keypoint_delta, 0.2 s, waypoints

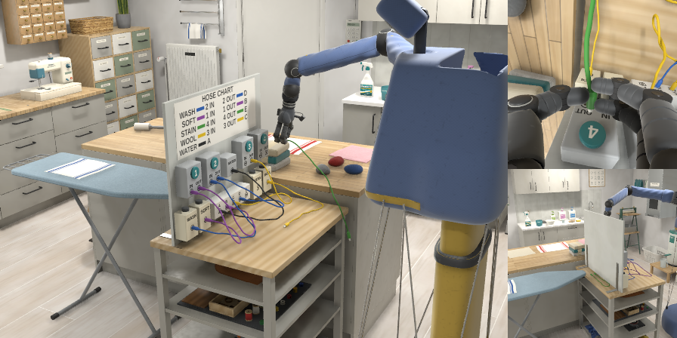R 119 826 2864, -14 97 18, -44 10 -89, 3, tips 0 -16 159, 15 7 162, -15 14 161. Base. Camera 1134, -1 32 95, 100 2 0

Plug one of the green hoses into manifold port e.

R506459492487501490493499497t500510494i500490493m500490495 B500500500
